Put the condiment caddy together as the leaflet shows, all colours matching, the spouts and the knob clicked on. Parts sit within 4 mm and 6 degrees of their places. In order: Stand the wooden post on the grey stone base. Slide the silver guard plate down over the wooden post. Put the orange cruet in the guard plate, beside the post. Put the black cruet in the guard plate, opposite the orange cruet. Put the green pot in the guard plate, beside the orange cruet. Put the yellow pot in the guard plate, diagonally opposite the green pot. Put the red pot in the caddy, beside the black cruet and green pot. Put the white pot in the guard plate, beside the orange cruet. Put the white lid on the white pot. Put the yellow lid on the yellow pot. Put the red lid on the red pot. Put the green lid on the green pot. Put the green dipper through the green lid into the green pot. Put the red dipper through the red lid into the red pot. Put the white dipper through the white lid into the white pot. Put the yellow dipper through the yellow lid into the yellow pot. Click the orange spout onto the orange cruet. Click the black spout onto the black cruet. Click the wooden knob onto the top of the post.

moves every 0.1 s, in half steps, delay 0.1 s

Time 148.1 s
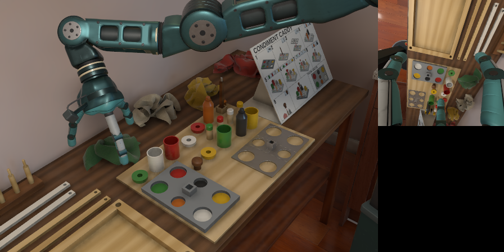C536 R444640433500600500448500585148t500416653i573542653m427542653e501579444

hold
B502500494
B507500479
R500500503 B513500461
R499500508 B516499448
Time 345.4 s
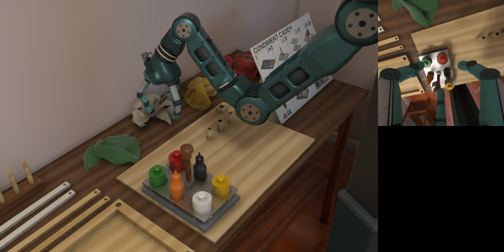C536 R473657490500600500600500506079t500452652i542524652m459524652e534645471

hold
hold
hold
hold
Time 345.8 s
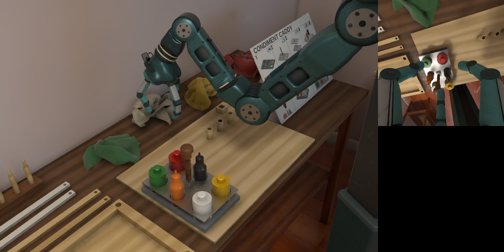C536 R473657490500600500600500506079t500452652i542524652m459524652e534645471

done
